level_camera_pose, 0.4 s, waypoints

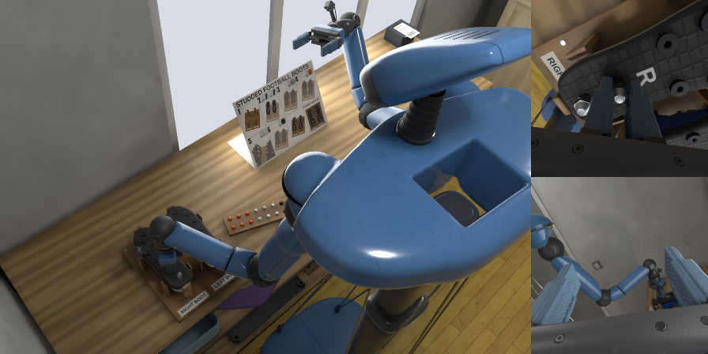R 172 943 1242, -64 -13 -76, -76 24 60, 94. L -251 1457 764, 0 100 0, -13 0 99, 17. Base. Camera 2388, 3 79 61, 100 -4 0
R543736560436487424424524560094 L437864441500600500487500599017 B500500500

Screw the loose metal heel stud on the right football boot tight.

L437864441500600500481500598032
